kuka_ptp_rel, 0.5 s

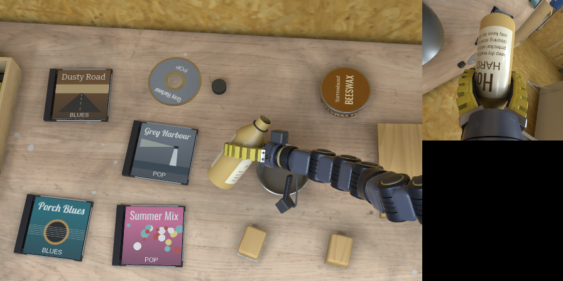R joints -62 17 -31 27 28 -13 85, 132 550 130, 30 83 -47, -43 56 71, 55. Camera -281 489 1310, 33 10 -94, 10 -99 -7

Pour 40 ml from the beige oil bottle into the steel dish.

PTP_REL {A1 -11.20, A2 1.59, A3 3.59, A4 2.10, A5 4.26, A6 -4.20, A7 16.06}
GRIP(42.6)
